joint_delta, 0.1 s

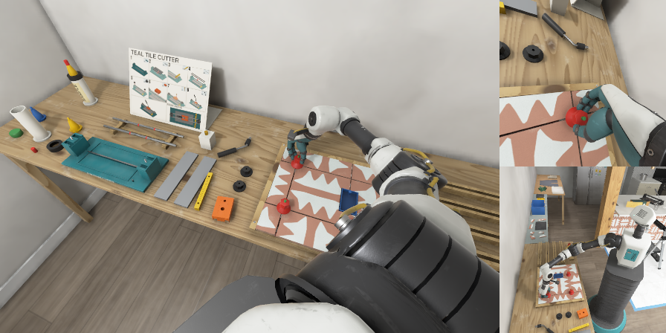R joints 5 59 57 -112 58 159, 383 -574 52, -27 5 -96, 95 -18 -27, 27, tips 14 24 125, 24 65 125, 6 67 125, -10 43 56, -22 42 51. Torso joints 441. Base. Head -40 50. Camera 49 -56 707, 49 -41 -77, -64 -77 0

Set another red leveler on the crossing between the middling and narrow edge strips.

R500500493516501458511t501494499i500508500m500508500r500499501l500499501 B500500500
